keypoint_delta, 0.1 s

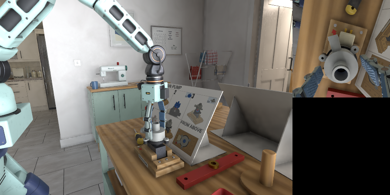R 27 249 593, 0 100 0, 56 0 83, 90. Base. Camera 374, -1 20 98, 100 4 0

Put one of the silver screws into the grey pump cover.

R500476500 B500500500
